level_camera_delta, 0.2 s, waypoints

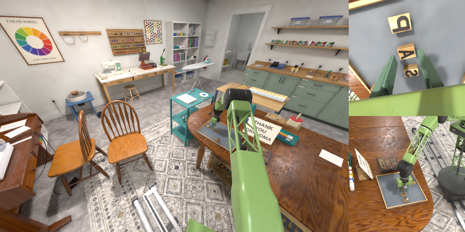R 423 838 945, 0 100 0, 67 0 74, 43. Base. Camera 879, 0 59 81, 100 0 0

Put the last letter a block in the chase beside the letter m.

R500509500 B500500500
